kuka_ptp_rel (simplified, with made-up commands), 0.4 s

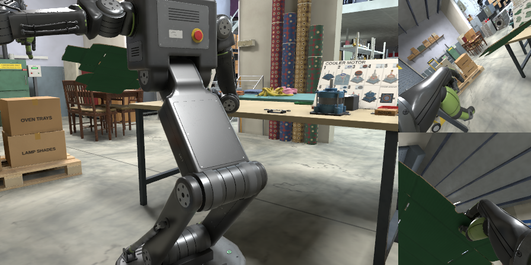R joints 5 21 -49 130 -100 -51 85, 416 -71 1074, 100 0 1, -1 0 100, 0, tips 16 39 124, 22 51 125, 5 50 124, -12 48 122, -27 49 109. L joints -43 76 61 122 85 -47 5, 439 393 1070, 42 -12 -90, -87 25 -43, 46, tips 13 -5 121, 15 -88 122, 6 -44 74, -10 -41 66, -21 -39 60. Torso joints 397. Base. Camera -965 571 968, 81 -56 -18, -57 -82 -1

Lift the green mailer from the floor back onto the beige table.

R: SET_ring({ring_x -0.5, ring_y 1.0, ring_z 0.3})
R: SET_little({little_x 0.4, little_y -1.0, little_z -0.5})
L: PTP_REL {A1 0.00, A2 0.08, A3 -0.06, A4 -0.03, A5 -0.04, A6 0.07, A7 0.06}
L: GRIP(45.8)
SET_base({forward 0.1, left 0.0, turn_left -0.30})
